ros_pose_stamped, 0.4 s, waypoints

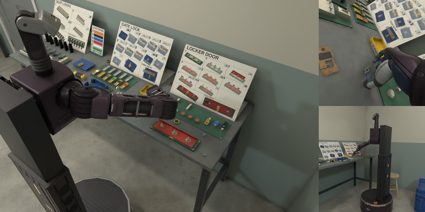R 519 -100 821, 0 0 -100, 74 67 0, 23, tips 14 15 91, 14 64 92, 5 37 62, -8 34 56, -18 33 50. Base. Camera -307 -757 1803, 59 43 -68, 59 -81 0
pose: {position: {x: 0.5191, y: -0.1004, z: 0.8214}, orientation: {x: 0.406, y: 0.914, z: -0.001, w: 0.000}}
gripper: {position: 0.0226}
thumb: {thumb_x: 0.0136, thumb_y: 0.0150, thumb_z: 0.0907}
index: {index_x: 0.0137, index_y: 0.0639, index_z: 0.0918}
middle: {middle_x: 0.0052, middle_y: 0.0366, middle_z: 0.0619}
ring: {ring_x: -0.0081, ring_y: 0.0335, ring_z: 0.0557}
little: {little_x: -0.0176, little_y: 0.0325, little_z: 0.0499}
base: {forward: 0.0000, left: 0.0000, turn_left: 0.000}

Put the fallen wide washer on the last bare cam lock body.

pose: {position: {x: 0.4921, y: -0.1108, z: 0.8554}, orientation: {x: 0.374, y: 0.927, z: 0.000, w: 0.000}}
gripper: {position: 0.0217}
thumb: {thumb_x: 0.0136, thumb_y: 0.0160, thumb_z: 0.0907}
index: {index_x: 0.0137, index_y: 0.0629, index_z: 0.0918}
middle: {middle_x: 0.0052, middle_y: 0.0367, middle_z: 0.0615}
ring: {ring_x: -0.0081, ring_y: 0.0334, ring_z: 0.0557}
little: {little_x: -0.0179, little_y: 0.0330, little_z: 0.0495}
base: {forward: 0.0001, left: 0.0000, turn_left: 0.000}
